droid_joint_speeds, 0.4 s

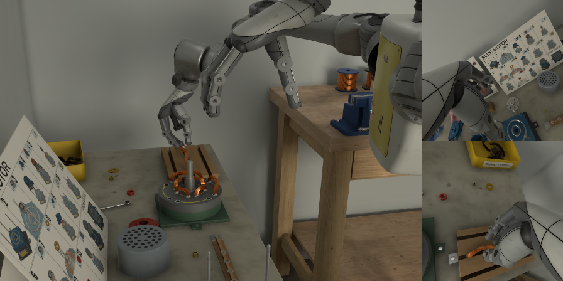R joints 78 60 -83 120 72 -79 100, 590 -181 104, -36 14 -92, 86 -34 -38, 16, tips 16 34 135, 25 67 135, 7 67 135, -11 43 71. L joints 108 113 -68 136 -84 93 -111, 368 350 375, 0 0 -100, -92 -39 0, 104, tips 9 10 133, 25 -112 135, 6 -113 135, -11 -113 131. Torso joints 695. Base. Camera 321 1020 566, 15 -92 -35, -99 -16 0

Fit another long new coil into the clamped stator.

[-0.05, 0.21, -0.07, -0.11, 0.01, 0.37, -0.95, 0.84, 0.000, 0.000, 0.000, 0.000, 0.000, 0.000, 0.000, 0.000, 0.000, 0.000, 0.000, 0.000, 0.00, 0.00, 0.00, 0.00, 0.00, 0.00, 0.00, 0.00, 0.000, 0.000, 0.000, 0.000, 0.000, 0.000, 0.000, 0.000, 0.000, 0.000, 0.000, 0.000, 0.001, 0.000, 0.000, 0.000]
